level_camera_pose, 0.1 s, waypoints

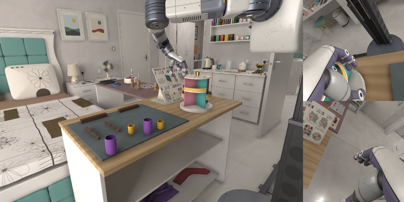R 729 -139 1246, 0 100 0, -51 0 86, 96, tips 15 -12 123, 21 106 124, 4 106 125, -13 107 122, -28 104 102. L 151 148 1003, 0 100 0, -93 0 38, 48, tips 15 -15 124, 23 -78 125, 6 -79 125, -10 -40 66, -22 -39 59. Base. Camera 403, -1 29 96, 100 3 0
R682465561500600500449500586096t500500500i500500500m500500500r500500500l500500500 L538537501500600500407500538048t500500500i500500500m500500500r500500500l500500500 B500500500

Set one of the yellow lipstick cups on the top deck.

L528540491500600500400500497048r500500499
